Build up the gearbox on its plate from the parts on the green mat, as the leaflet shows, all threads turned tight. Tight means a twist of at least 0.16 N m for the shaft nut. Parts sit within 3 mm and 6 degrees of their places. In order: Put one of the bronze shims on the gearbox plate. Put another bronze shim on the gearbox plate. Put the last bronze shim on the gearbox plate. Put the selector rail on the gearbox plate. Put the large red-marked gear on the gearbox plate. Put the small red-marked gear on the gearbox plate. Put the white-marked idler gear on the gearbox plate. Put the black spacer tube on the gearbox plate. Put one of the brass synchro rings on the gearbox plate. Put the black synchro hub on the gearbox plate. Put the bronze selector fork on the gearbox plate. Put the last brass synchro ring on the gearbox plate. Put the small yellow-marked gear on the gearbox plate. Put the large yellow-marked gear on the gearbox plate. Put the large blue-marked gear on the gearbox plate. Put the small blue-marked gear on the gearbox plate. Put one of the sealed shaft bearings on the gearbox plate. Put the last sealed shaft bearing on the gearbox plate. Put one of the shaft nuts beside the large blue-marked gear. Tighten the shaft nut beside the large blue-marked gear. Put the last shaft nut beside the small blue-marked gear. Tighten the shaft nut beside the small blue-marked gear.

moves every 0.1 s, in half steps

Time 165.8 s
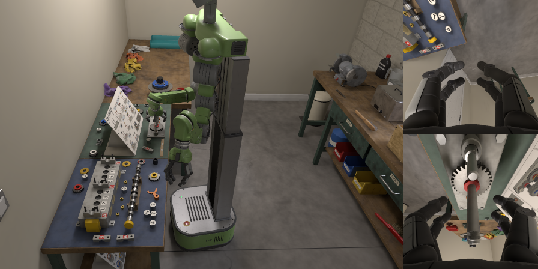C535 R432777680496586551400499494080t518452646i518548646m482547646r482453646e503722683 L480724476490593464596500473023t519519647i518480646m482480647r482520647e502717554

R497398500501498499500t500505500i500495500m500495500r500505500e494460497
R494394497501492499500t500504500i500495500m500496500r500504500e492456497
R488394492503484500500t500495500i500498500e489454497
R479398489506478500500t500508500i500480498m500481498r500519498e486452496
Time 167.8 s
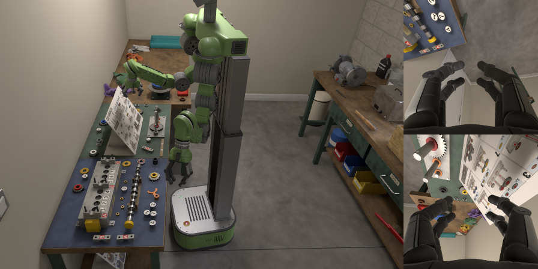C535 R396732678486588545405500469065t518460647i518540647m482540647r482460647e474705671 L481724476490593464596500474023t519519647i518480646m482480647r482520647e502717554

B502517521
B503529537
B503539550
B503547560
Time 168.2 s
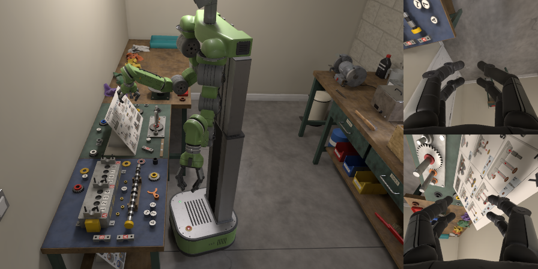C535 R393733657481589542408500460065t518460647i518540647m482540647r482460647e471705655 L497723464494592462599500483023t519519647i518480646m482480647r482520647e511717542

B503553566
B503555569
B503553568
B503548563
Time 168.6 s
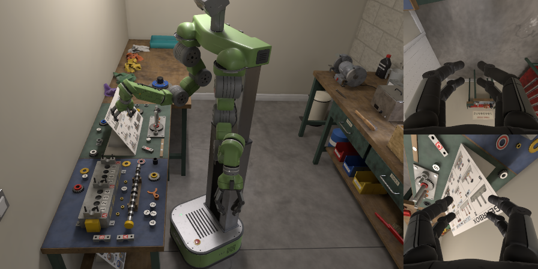C535 R396732606473588539418500442065t518460647i518540647m482540647r482460647e472705623 L537724438501593463600500503023t519519647i518480646m482480647r482520647e534717521

B503542554
B502533542
B502522529
B501510514
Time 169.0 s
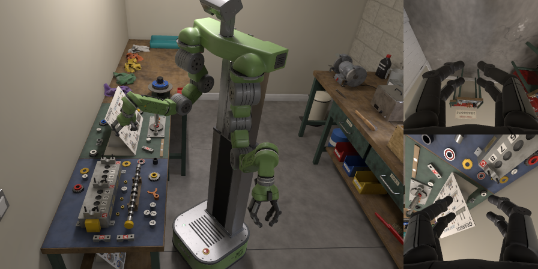C535 R403732576468588535427500432065t518460647i518540647m482540647r482460647e476705603 L565724428506593463599501517023t519519647i518480646m482480647r482520647e551717510

B504504509
B512507518
B523514535
B532521549
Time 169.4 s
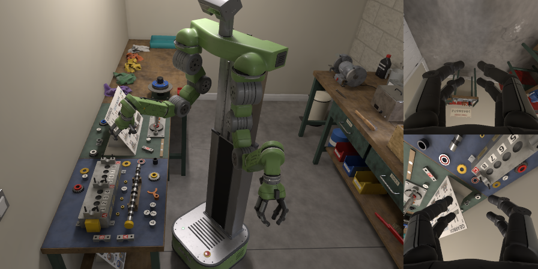C535 R401732566466589531431499428065t518460647i518540647m482540647r482460647e474705593 L572722429508592462597500522023t519519647i518480646m482480647r482520647e554717505

B539526560
B543530567
B545532571
B544531570
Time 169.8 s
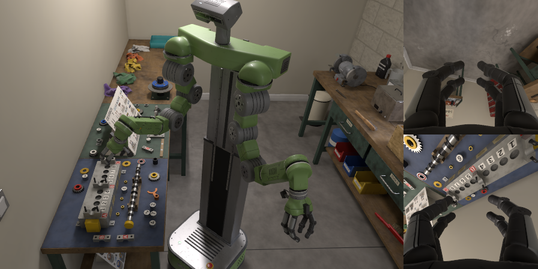C535 R402733516461588525446501416065t518460647i518540647m482540647r482460647e467705561 L596724414515593466591500541023t519519647i518480646m482480647r482520647e564717489

B540528565
B534524556
B527518544
B518512529
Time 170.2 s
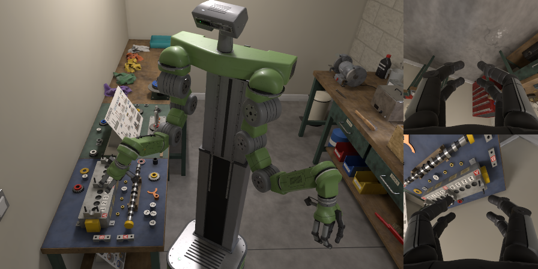C535 R411732477457588518462500408065t518460647i518540647m482540647r482460647e468705532 L620724410521593469583500556023t519519647i518480646m482480647r482520647e574717478

B509506514
hold
hold
hold
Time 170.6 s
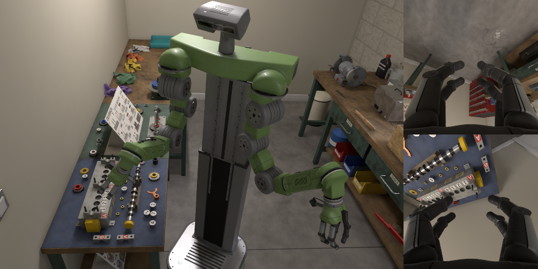C535 R413732473456588517464500407065t518460647i518540647m482540647r482460647e468705528 L623724410521593469581500558023t519519647i518480646m482480647r482520647e576717477

hold
hold
R480500499500498497500 L502502496
R454504506497498494500
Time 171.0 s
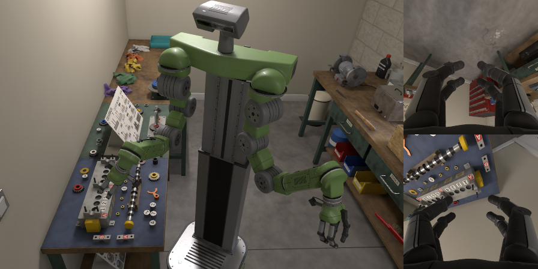C535 R411732473457589517465501407065t518460647i518540647m482540647r482460647e467705527 L623724410521593469581500558023t519519647i518480646m482480647r482520647e576717477

R427514518496498490500
R408522530494496487500
R400524539492498485500
R403526545494500484500
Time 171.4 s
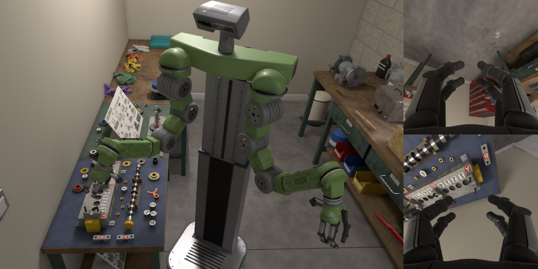C535 R393737477465593513466500406065t518460647i518540647m482540647r482460647e460708524 L623724410521593469581500558023t519519647i518480646m482480647r482520647e576717477

R408530551495504486500
R411532557494506487500
R418532564494506487500
R423534570494508487500
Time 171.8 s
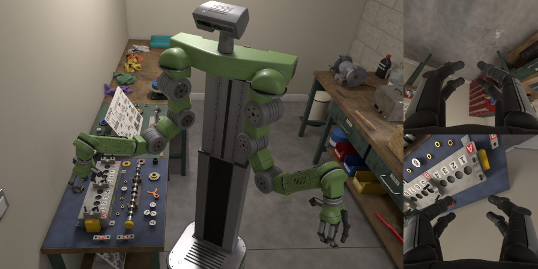C535 R375744489477597510463500407065t518460647i518540647m482540647r482460647e449709524 L623724410521593469581500558023t519519647i518480646m482480647r482520647e576717477

R428538576494510487500e453494513
R433542577495510488500
R437544579495512488500
R442546579493514490500
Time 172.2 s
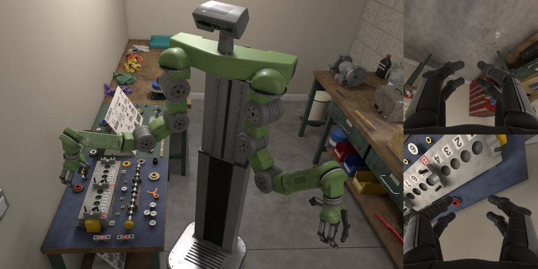C535 R360753505488599507455501410065t518460647i518540647m482540647r482460647e438708527 L623724410521593469581500558023t519519647i518480646m482480647r482520647e576717477

R448550580493514490500
R454556580495514491500
R459562580495514491500
R465570575496514493500
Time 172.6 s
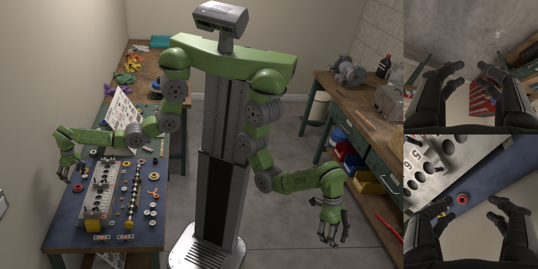C535 R350765522496600503446501416065t518460647i518540647m482540647r482460647e428707533 L623724410522593469581500558023t519519647i518480646m482480647r482520647e576717477

R471578564496512496500
R479582551496510496500
R489572532
R498556515
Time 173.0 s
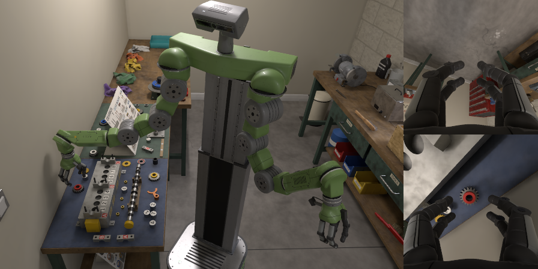C535 R345782533501600500441501420065t518460647i518540647m482540647r482460647e420707537 L622723411522593469581500558023t519519647i518480646m482480647r482520647e576717477

R503532506
hold
hold
hold
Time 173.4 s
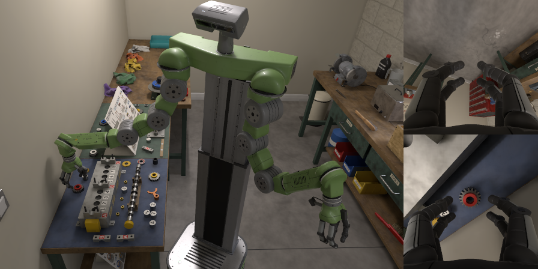C535 R345786534500600500441501420065t518460647i518540647m482540647r482460647e420708538 L623724410522593469581500558023t519519647i518480646m482480647r482520647e576717477

hold
hold
R503500500
R503502500
hold
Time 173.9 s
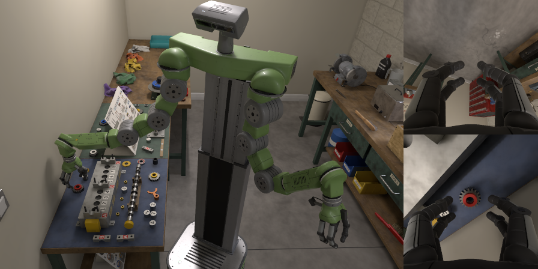C535 R345786534500600501441501420065t518460647i518540647m482540647r482460647e420708537 L622723410522593469581500558023t519519647i518480646m482480647r482520647e576717477

hold
hold
R503518503499502501500
R501536504
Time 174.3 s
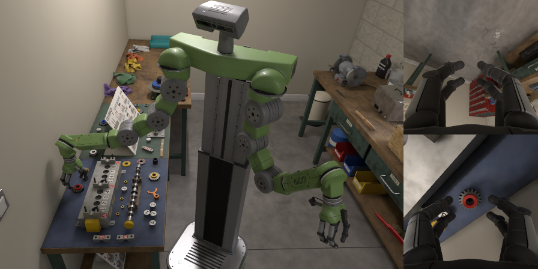C535 R345789534500600500440500420065t518460647i518540647m482540647r482460647e420708538 L623724410522593469581500558023t519519647i518480646m482480647r482520647e576717477

R500548506
R500548506
R501542504
R501530501
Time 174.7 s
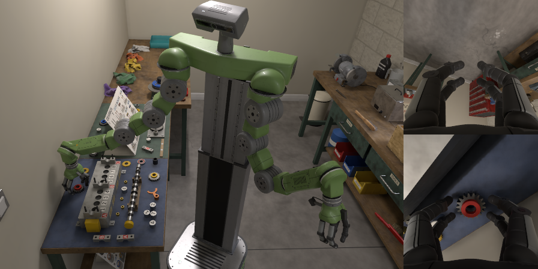C535 R345799534500600500440500420065t518460647i518540647m482540647r482460647e416707538 L622723410522593469581500558023t519519647i518480646m482480647r482520647e576717477

R503514500
hold
hold
Rt500506500i500494500m500494500r500506500
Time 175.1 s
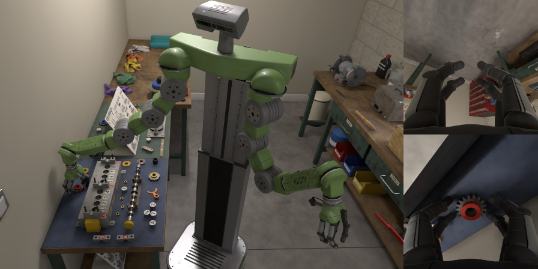C535 R345800534500600500440500420065t518460647i518540647m482540647r482460647e416707538 L623724410522593469581500558023t519519647i518480646m482480647r482520647e576717477

Rt500511500i500489500m500489500r500511500
Rt500512500i500488500m500488500r500512500
Rt500513500i500488500m500488500r500512500
Rt500512500i500488500r500512500
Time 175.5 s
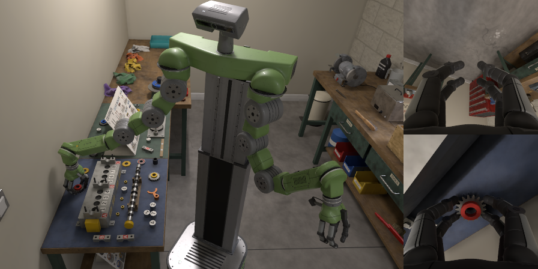C535 R345800534500600500440500420043t518471648i518530647m482530647r482470647e416707538 L623723410522593469581500558023t519519647i518480646m482480647r482520647e576717477

Rt500505498i500493498m500493498r500507498
R501500501t500514494i500478493m500479493r500520493
Rt500523490i500465485m500465486r500532486
R501494501t500526490i500463484m500464485r500535485
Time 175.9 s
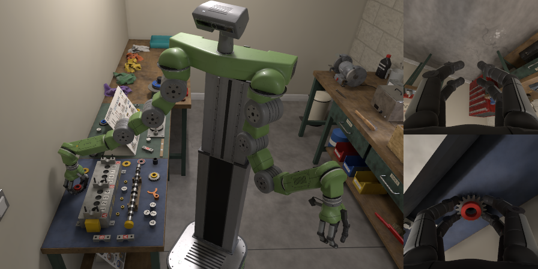C535 R345800534500600500440500420040t518473646i518529646m482528646r482472646e416707538 L622724410522593469581500558023t519519647i518480646m482480647r482520647e576717476

R501486501
R501472501t500524491
R501456501
R503436503
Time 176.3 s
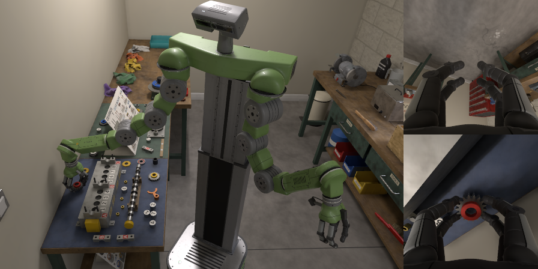C535 R345794535500600500440500420040t518473646i518529646m482528646r482472646e418708538 L622723411522593469581500558023t519519647i518480646m482480647r482520647e576717477

R504420504
R505410506
R505402512
R508398517500498500500
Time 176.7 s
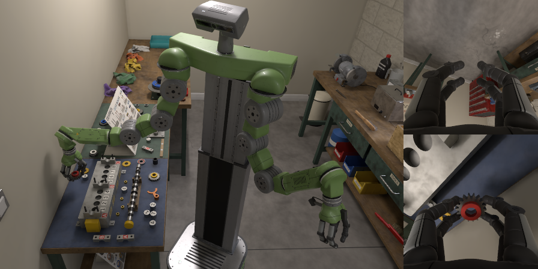C535 R346774536499600500440499420040t518473646i518529646m482528646r482472646e423708539 L622723410522593469581500558023t519519647i518480646m482480647r482520647e576717477

R510396523e510474508
R513398532503498500500
R515402538503498500500
R518408546501496501500
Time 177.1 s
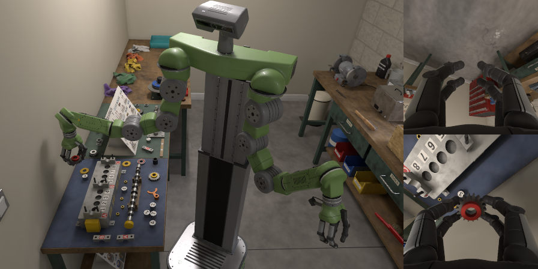C535 R348754543497600501442499419040t518473646i518529646m482528646r482472646e426703541 L622723410522593469581500558023t519519647i518480646m482480647r482520647e576717477

R520412555
R522416563
R522422569501500499500
R519426572501504499500
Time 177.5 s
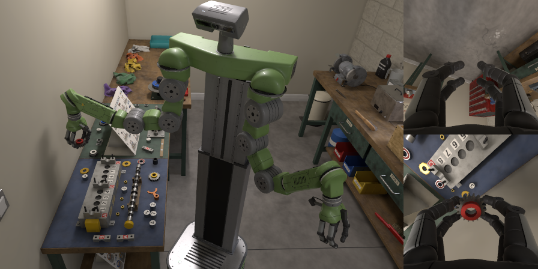C535 R353737556497600501442499418040t518473646i518529646m482528646r482472646e428697546 L622723410522593469581500558023t519519647i518480646m482480647r482520647e576717477

R514426569500508497500
R507430556499510496500
R500438538497510494500e484436518
R498458521499508496500e488446511
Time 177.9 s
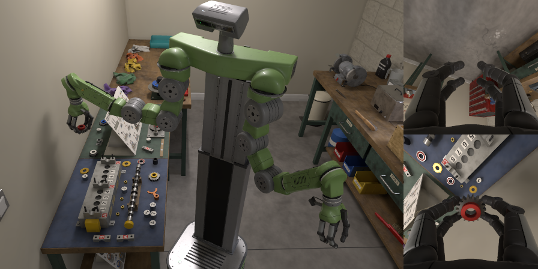C535 R353723566499600500437499423037t520474646i518527646m482527646r482473646e426686550 L623723411522593469581500558023t519519647i518480646m482480647r482520647e576717476

R500478508
Ri500467487
hold
hold
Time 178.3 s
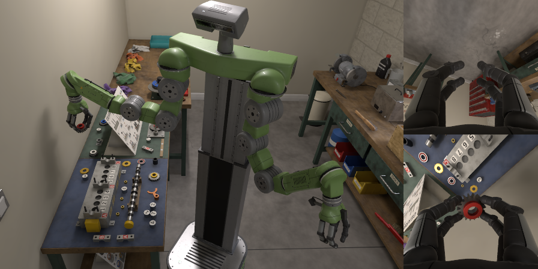C535 R353722567500600500436500423033t520477645i518526646m482526646r482476645e425682551 L622723410522593469581500558023t519519647i518480646m482480647r482520647e576717476

Rt498519492i500467485r500530488
R504498502
hold
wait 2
B497498496
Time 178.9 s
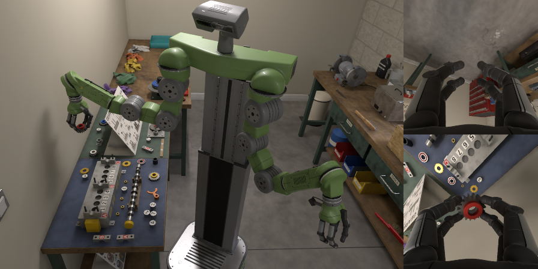C535 R353722567500600500436500423033t520477645i518526646m482526646r482476645e425682551 L622723410522593469581500558023t519519647i518480646m482480647r482520647e576717476

B488493484
B475487466
Rt498519493i501467485m501467485r501529489 B464481451
B456477440
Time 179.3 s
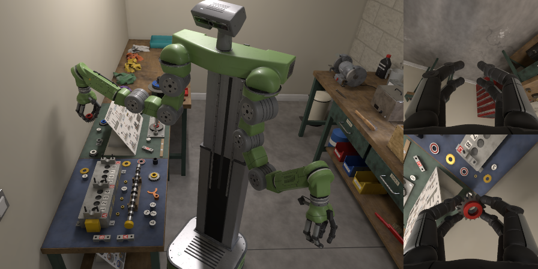C535 R358722597500600501428501431033t520477645i518526646m482526646r482476645e427682571 L608724412518593468587500548023t519519647i518480646m482480647r482520647e570717483

B451475434
R501500507497500500500i501466485m501467485r501529489 B451476434
Ri501466484m501466484r501529489 B455478439
Ri501466484m501466484r501529489 B463481449
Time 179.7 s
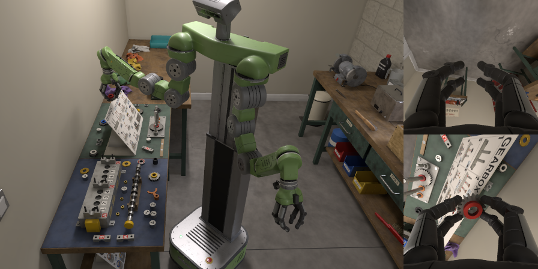C535 R373723655500600499416499446033t520477645i518526646m482526646r482476645e436682612 L583722425512592464595500531023t519519647i518480646m482480647r482520647e560717498

Ri501466484m501466484r501529489 B474486463
Rt498519493i501466484m501466484r501529489 B487493481
Ri501466484m501466484r501529489 B494496490
Ri501466484m502466484r502529489 B491489483
